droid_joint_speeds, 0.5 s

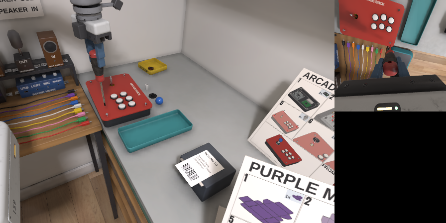R joints -34 16 117 0 47 -166, 426 251 267, 1 0 -100, 35 -94 0, 31. Torso joints 570. Base. Camera 319 -346 554, 40 66 -63, 88 -48 6

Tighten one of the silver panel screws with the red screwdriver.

[0.00, 0.04, 0.02, 0.00, -0.06, 0.00, 0.80, 0.000, 0.000, 0.000, 0.000]
